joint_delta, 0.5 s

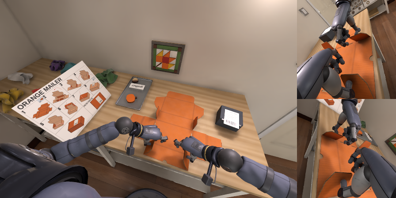R joints 47 50 -86 118 45 -30 10, 384 -46 48, 5 19 -98, 40 89 20, 31, tips 16 15 107, 16 78 108, 6 44 74, -10 40 66, -22 39 60. L joints 3 40 -34 121 53 -53 -22, 378 86 49, 6 -19 -98, -47 86 -19, 30, tips 15 -16 107, 16 -78 107, 6 -43 75, -10 -40 66, -22 -39 60. Torso joints 772. Base. Camera 125 29 663, 63 25 -73, 37 -93 0

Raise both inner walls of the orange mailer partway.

R644522375480780526219499t500500500m500500499r500500500l500500500 L557548485478641442356501t501500500i501500500m500500500r500499500l500500500
